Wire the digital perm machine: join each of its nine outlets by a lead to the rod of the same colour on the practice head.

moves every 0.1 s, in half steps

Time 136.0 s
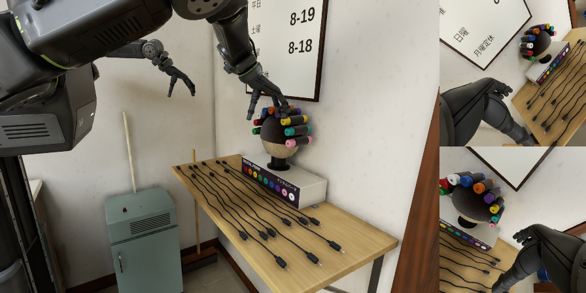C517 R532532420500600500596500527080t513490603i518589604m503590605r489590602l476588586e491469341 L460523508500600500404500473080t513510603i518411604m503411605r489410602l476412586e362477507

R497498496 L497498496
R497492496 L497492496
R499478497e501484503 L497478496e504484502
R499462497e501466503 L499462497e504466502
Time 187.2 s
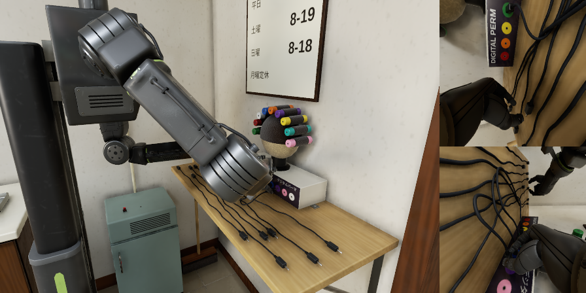C517 R542603445561573530456500590003t514527604i513550605m505537556r492535550l482534545e503543342 L491603497470573561410500456010t513477605i512445605m506463562r491466556l482467549e406567456

R505502503 L499532493
R506502501 L498530495500498500500
R504500500500498500500 L497526496
R504500500 L497516496
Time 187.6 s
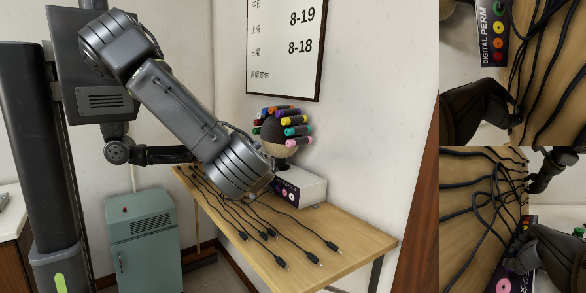C517 R544603446561573530455500589003t514527604i513550605m505537556r492535550l482534545e504542343 L491608497469573560411500455010t513477605i512445605m506463562r491466556l482467549e407567455

R506500501
Rt499505498i501495498
Rt499507498i501494498
Rt498505498i500495499m500500499r500501499l500500499 L499502497
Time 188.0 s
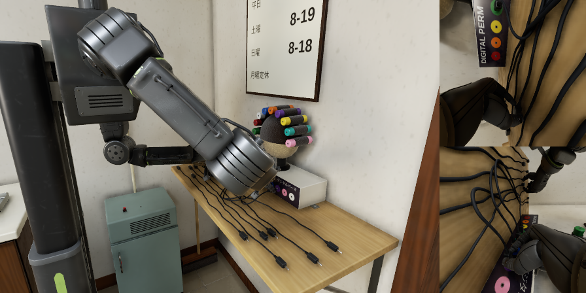C517 R545603447561573531455500589003t515528604i514549605m505537556r492535550l482534545e506541344 L491609497469573560411500455010t513477605i512445605m506463562r491466556l482467549e407567455

Rt498507498i500494499
Ri501493498m500500498
Rt499511497i502489496
R502502496t501521492i504480491
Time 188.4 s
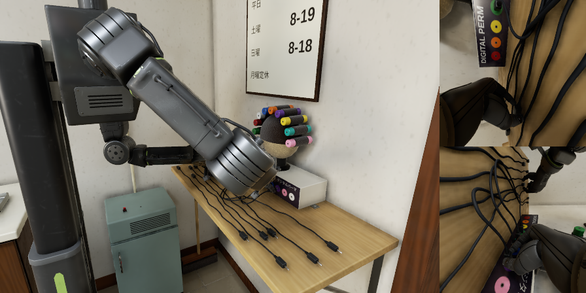C517 R545603447561573531455500589002t514528604i513549605m505537554r492536549l482534544e506541344 L491609497469573560411500455010t513477605i512445605m506463562r491466556l482467549e407567455

R505502498t502531484i506471483r499500499
R507502499l500501499
R509502500i506470483m500501499
R509500500r500501499
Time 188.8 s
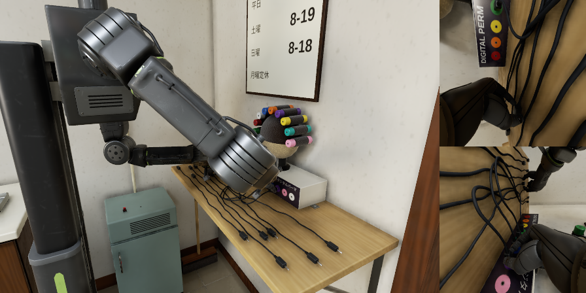C517 R546603447561573531455500589001t514530604i514549605m506537554r491535548l482535544e507540345 L491609497469573560411500455010t513477605i512445605m506463562r491466556l482467549e407567455

R511500501l500500499
R513500502
R514502503
R511502501
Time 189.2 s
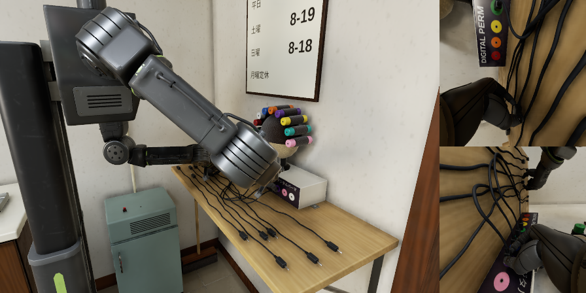C517 R547603448560573531455500589001t514531603i514549605m506538553r491536547l482535543e508538346 L491609497469573560411500455010t513477605i512445605m506463562r491466556l482467549e407567455

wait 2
R507502499
hold
Rt502527486i506469481r500500499
R505502498t501521491i504475488 Lt499497500i500502500
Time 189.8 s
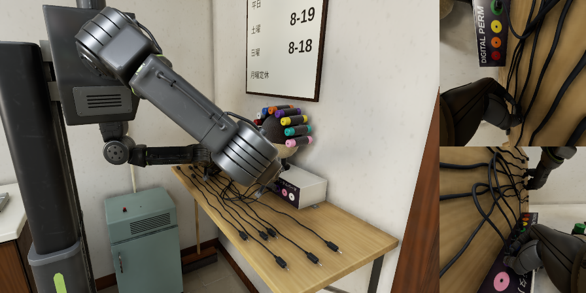C517 R548603448560573531454500589001t515531603i514549605m506538553r491536547l482535543e509538347 L490609497469573560411500455010t513477605i512445605m506463562r491466556l482467549e407567455

R501502498t500508498i501491497r500500499 L502504496t500494500i501505500
R497502496t500499500i500501500r500500501 L502506496
R496502496i500501500r500500501 Lt500494500i500505500
R490500493502502501500t500499500i500502500 Lt500498500i500505500
